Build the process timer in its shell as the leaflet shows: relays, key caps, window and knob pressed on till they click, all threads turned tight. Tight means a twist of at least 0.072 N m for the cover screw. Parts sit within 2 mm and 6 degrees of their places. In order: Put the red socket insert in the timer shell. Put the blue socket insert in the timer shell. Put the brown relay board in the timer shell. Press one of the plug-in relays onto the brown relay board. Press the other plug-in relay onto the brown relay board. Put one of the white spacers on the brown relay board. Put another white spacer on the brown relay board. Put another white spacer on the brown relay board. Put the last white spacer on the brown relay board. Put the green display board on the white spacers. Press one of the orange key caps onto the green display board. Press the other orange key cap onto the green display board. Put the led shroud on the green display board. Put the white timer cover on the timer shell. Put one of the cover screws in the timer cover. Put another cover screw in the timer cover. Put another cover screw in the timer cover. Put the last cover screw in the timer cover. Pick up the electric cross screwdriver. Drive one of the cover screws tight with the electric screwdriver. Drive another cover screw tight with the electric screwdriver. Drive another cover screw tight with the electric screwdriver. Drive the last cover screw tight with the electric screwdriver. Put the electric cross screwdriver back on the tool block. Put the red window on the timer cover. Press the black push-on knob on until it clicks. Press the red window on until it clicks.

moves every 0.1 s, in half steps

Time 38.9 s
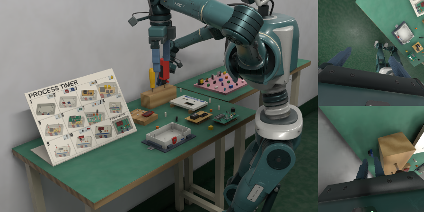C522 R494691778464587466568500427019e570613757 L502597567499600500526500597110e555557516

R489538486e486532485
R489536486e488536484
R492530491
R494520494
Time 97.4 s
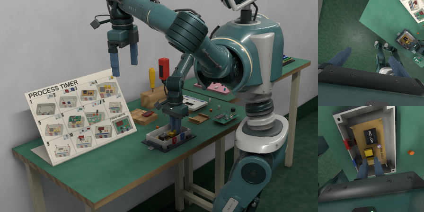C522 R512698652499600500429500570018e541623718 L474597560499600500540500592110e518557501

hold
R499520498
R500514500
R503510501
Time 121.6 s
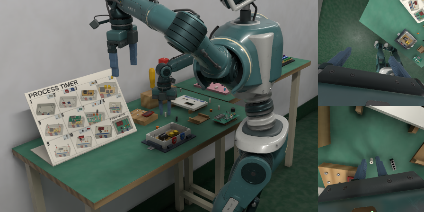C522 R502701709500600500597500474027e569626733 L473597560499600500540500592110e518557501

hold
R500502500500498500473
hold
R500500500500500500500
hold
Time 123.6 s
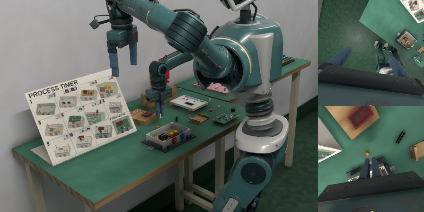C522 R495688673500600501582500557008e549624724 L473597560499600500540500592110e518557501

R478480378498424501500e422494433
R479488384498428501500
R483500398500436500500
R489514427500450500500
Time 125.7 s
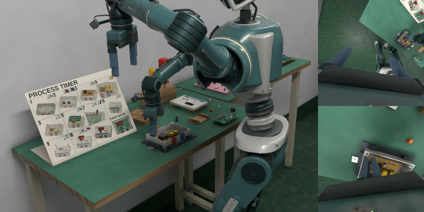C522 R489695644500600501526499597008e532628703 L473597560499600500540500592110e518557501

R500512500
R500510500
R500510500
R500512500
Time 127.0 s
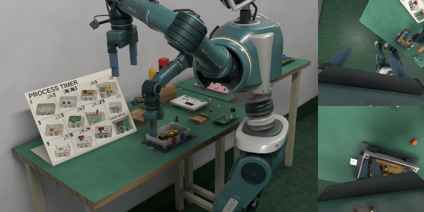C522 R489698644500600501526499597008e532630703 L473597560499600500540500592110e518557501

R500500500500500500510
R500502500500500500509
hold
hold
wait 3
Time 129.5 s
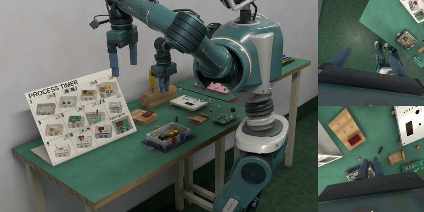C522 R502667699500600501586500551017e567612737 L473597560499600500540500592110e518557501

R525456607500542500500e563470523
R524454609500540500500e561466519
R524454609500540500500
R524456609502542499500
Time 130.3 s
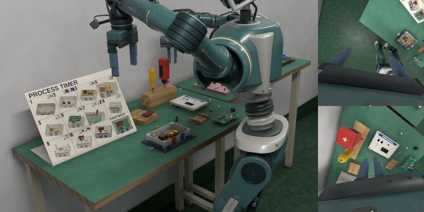C522 R514647747500600500600500491017e587603742 L473597560499600500540500592110e518557501

R524456609502542499500
R524454609502542499500
R524456609502540499500e484478500
R524460609503540501500e476476496
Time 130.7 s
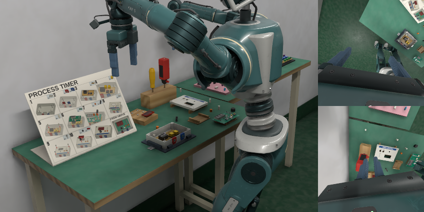C522 R520637770500600500592500461017e586599742 L473597560499600500540500592110e518557501

R522496599503542501500e471488499
R519542585502542499500
R510584555502540499500
R502612522503540501500
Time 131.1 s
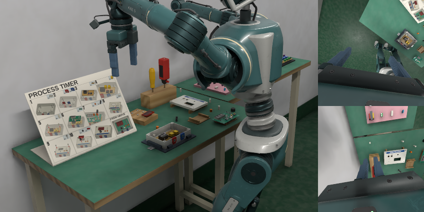C522 R524644788500600499575499434017e581600741 L473597560499600500540500592110e518557501

R498622504503542501500
R499622498500542500500
R499622498500540500500
R500620500501540502500e489540493
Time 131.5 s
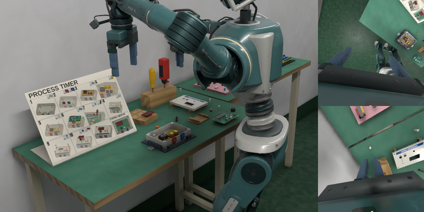C522 R524671788501600500551500414017e581610741 L473597560499600500540500592110e518557501

R497608499501536502500e482536490
R500592500501532502500e478536490
R499566498500524500500e479530489
R500540500500514500500e486518492
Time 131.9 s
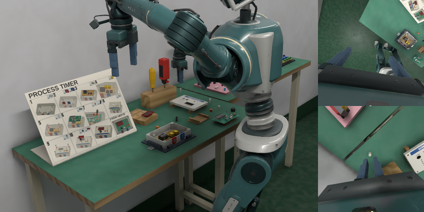C522 R524691788500600500529500404017e576617738 L473597560499600500540500592110e518557501

R500520500500506500500e492510495
Re499504498
hold
hold
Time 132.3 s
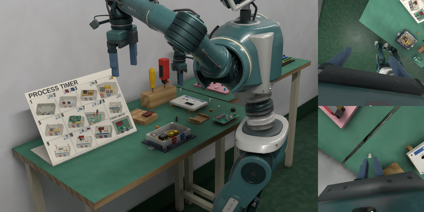C522 R524693788500600500526500404017e575619738 L473597560499600500540500592110e518557501

R499506503500500500510
R500516504
R500528504
R500534504
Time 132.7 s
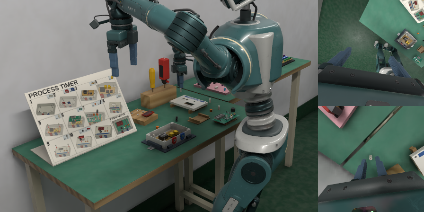C522 R524697789500600500526500403027e573620736 L473597560499600500540500592110e518557501

R502530503
R501520502
R500510500501500502500
hold
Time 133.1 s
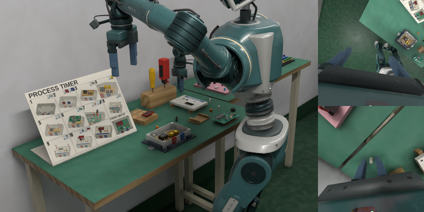C522 R524701790500600500526500404027e570623735 L473597560499600500540500592110e518557501

hold
hold
R500500500500500500473
hold
hold
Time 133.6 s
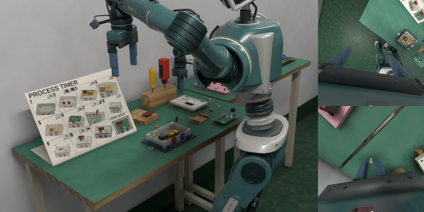C522 R524701790499600500526500404017e570623735 L473597560499600500540500592110e518557501

hold
hold
hold
hold
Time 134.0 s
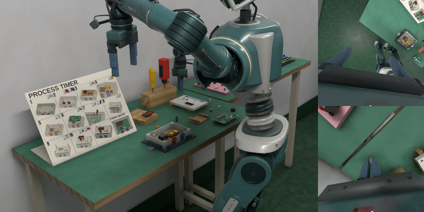C522 R524701790499600500526500404007e570623735 L473597560499600500540500592110e518557501

hold
R500498500
R500494500
R498486501
R498468501500494500500
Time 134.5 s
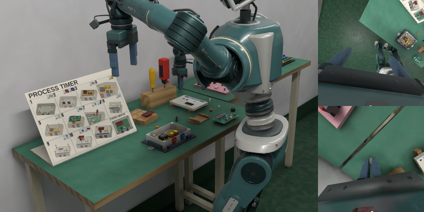C522 R524700790499600500526500404007e571622736 L473597560499600500540500592110e518557501

R500448500500488500500
R502420499500480500500
R500398500500474500500e533450520
R501384502500470500500e525448518
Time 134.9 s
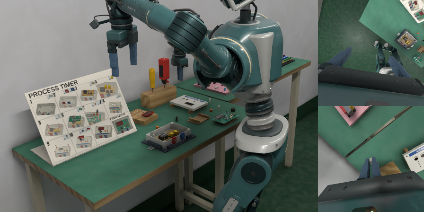C522 R524683790499600501540501408007e578614739 L473597560499600500540500592110e518557501

R501380497499470498500e519454512
R498382485499470498500e521458508
R496394467499470498500e527460507
R492434432500468500500
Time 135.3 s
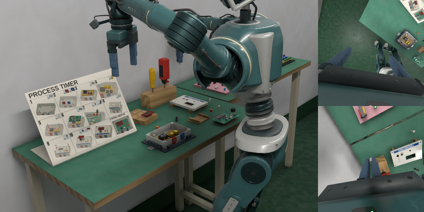C522 R523658786500600501560501420007e584605742 L473597560499600500540500592110e518557501

R488478400500468500500
R488510383499470498500
R489526381497470499500
R486534380497470499500
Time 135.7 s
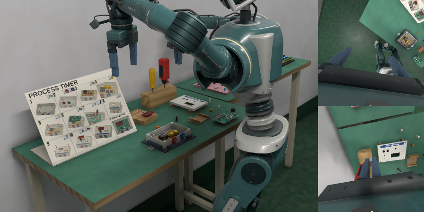C522 R521657763500600501577501436007e593605742 L473597560499600500540500592110e518557501

R485534378497470499500
R485534378497470499500
R485532378498468501500
R486532380498468501500e476510498
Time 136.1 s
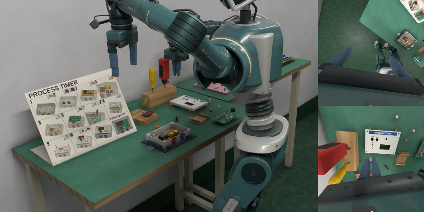C522 R517664737500600501590501456007e592608742 L473597560499600500540500592110e518557501

R487532382497470499500e466512497
R485530383498470501500e454520493
R487532382498470501500e447526490
R487530382498470501500e438524486
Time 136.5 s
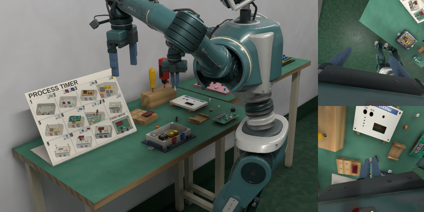C522 R514671711500600501597501478007e583611741 L473597560499600500540500592110e518557501

R487530382500468500500
R485528383500468500500
R486530384500470500500
R488530383500470500500
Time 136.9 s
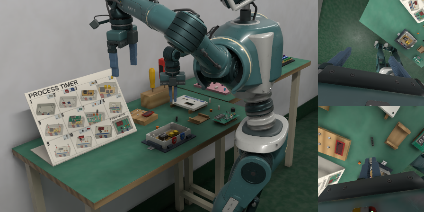C522 R511678686500600501600500501007e566618735 L473597560499600500540500592110e518557501

R487532386498470501500
R488536402498472501500e432530453
R491542424500478500500e446524458
R495538456500484500500
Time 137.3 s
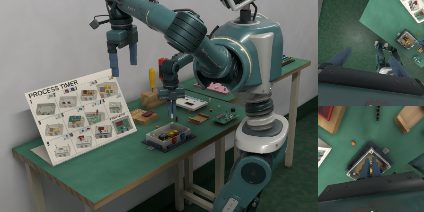C522 R508686664500600501598500521007e551625725 L473597560499600500540500592110e518557501

R500530484498490501500
R499516498498496501500
hold
hold
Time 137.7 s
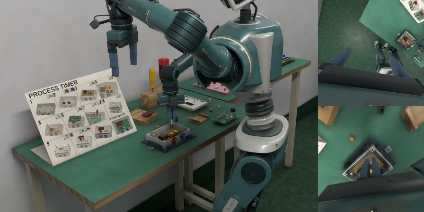C522 R508690662499600500597500526007e550627723 L473597560499600500540500592110e518557501

hold
R501502502
R501504502
R501506502
R501508502
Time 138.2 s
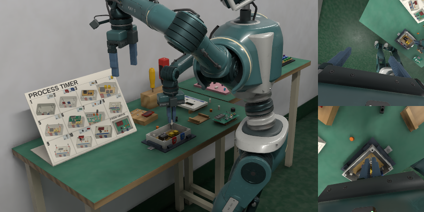C522 R508691663500600500597500526007e551628723 L473597560499600500540500592110e518557501

R501508502
R500506500
R500508500
R500510500
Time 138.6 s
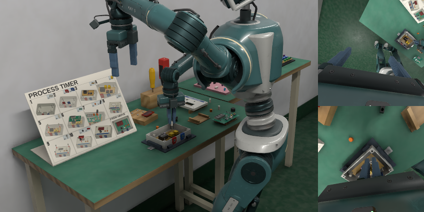C522 R508692663500600500597500526007e551629723 L473597560499600500540500592110e518557501

R500510500
R499510498
R499512498
R500512500
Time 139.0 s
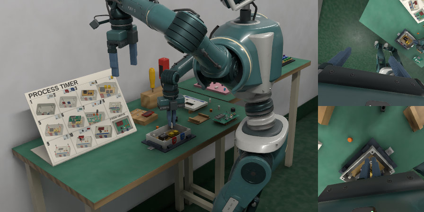C522 R508695663500600500597500526007e551630723 L473597560499600500540500592110e518557501

R500510500
R500510500
R500512500
R500512500
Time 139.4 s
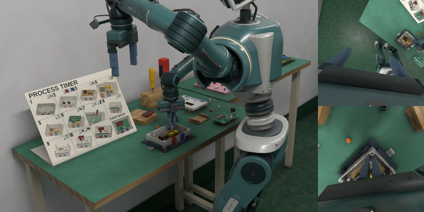C522 R508697663500600500597500526007e552631722 L473597560499600500540500592110e518557501

R500510500
R500508500
R500508500
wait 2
R500500500
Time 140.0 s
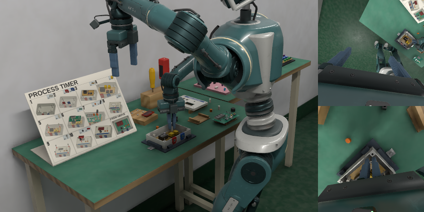C522 R508698663500600500597500526007e552631722 L474597560499600500540500592110e518557501

hold
hold
hold
R498500501500500500510
R498500501500500500507
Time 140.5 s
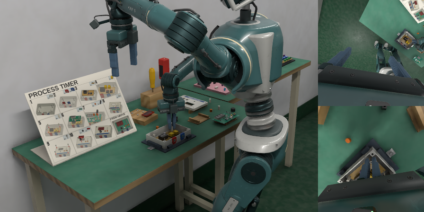C522 R508698663500600500597500526009e552631722 L473597560499600500540500592110e518557501

hold
hold
R502500499
hold
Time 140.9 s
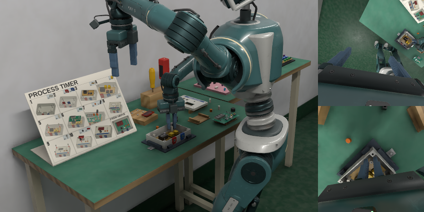C522 R508698663500600500597500526014e552631722 L473597560499600500540500592110e518557501

R503494501
R501478502
R500464500
R500452500
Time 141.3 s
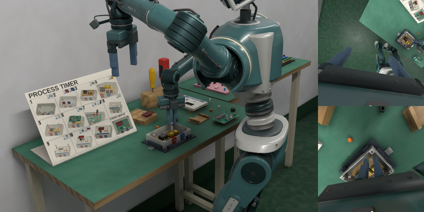C522 R508692663499600500597500526014e552630723 L473597560499600500540500592110e518557501

R498446501
R500446500
R500452500
R500466500
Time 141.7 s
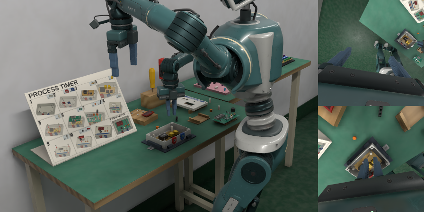C522 R508681663499600500597501526014e550625724 L473597560499600500540500592110e518557501

R498482501
R500494500
R500498500
hold
hold
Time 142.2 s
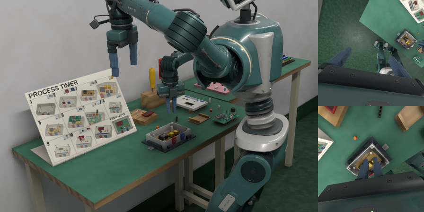C522 R508680663500600500597500526014e550624724 L473597560499600500540500592110e518557501

B500500497
B498502487
B496505471
B493508455
